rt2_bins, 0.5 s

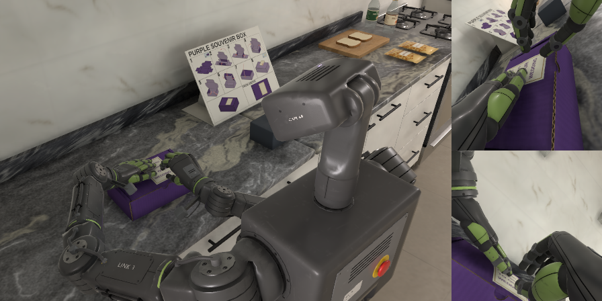R 580 -22 1016, 83 -2 -56, 56 3 83, 14, tips 15 33 125, 21 61 125, 4 61 125, -12 61 121, -27 64 110. L 637 58 942, 12 -22 -97, -41 88 -25, 31, tips 55 -104 75, 26 -144 96, 4 -156 99, -18 -145 96, -40 -123 85. Base. Camera -262 482 1759, 62 -54 -57, -65 -76 0

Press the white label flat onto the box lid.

0 126 129 128 127 134 128 217 128 128 128 128 128 128 128 128 128 128 128 128 128 128 128 128 128 128 128 128 128 214 128 128 128 129 128 129 128 131 131 128 128 128 128 128 128 128 128 128
